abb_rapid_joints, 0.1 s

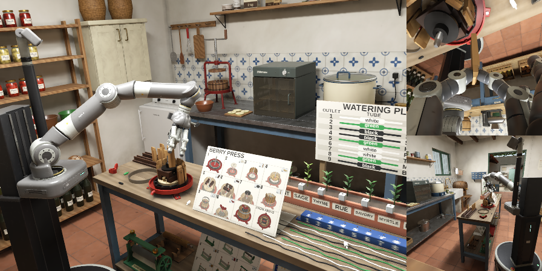R joints -44 52 -44 54 -32 139 12, 597 212 263, -37 -27 -89, 55 -83 3, 2, tips 0 -13 175, 30 95 176, 0 12 177, -30 95 176. Torso joints 718. Base. Camera 1147 -1282 799, -24 92 -30, 97 23 -8
MoveAbsJ [-43.9,52.5,-44.5,54.3,-31.9,138.6,11.5], vmax, fine, tool0;
g_MoveTo 1.6;
Set_thumb [0.0,-12.6,174.5];
Set_index [30.3,94.8,175.9];
Set_middle [0.0,12.3,176.9];
Set_ring [-30.3,95.2,176.4];
Set_torso [718.3];
Set_base [0.0,0.0,0.0];

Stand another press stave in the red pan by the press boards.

MoveAbsJ [-45.5,54.4,-45.2,59.5,-23.1,127.9,18.3], vmax, fine, tool0;
g_MoveTo 0.0;
Set_thumb [0.0,10.0,162.6];
Set_index [30.3,95.0,175.5];
Set_middle [0.0,-23.3,155.8];
Set_ring [-30.3,95.1,176.4];
